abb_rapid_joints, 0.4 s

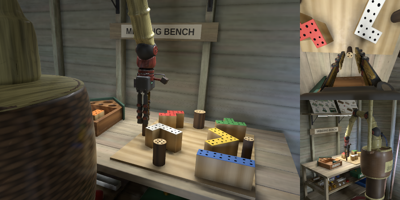R joints 5 31 41 84 0 24 -100, 583 -49 931, 0 0 -100, -100 -9 0, 37. Torso joints 417. Base. Camera -205 -421 1240, 88 39 -26, 41 -91 3
MoveAbsJ [5.1,31.0,40.7,83.8,-0.2,24.3,-99.8], vmax, fine, tool0;
g_MoveTo 37.2;
Set_torso [417.3];
Set_base [0.0,0.0,0.0];

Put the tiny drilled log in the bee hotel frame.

MoveAbsJ [5.1,31.1,40.6,83.7,-0.3,24.5,-99.7], vmax, fine, tool0;
g_MoveTo 13.2;
Set_base [-0.1,0.0,0.0];
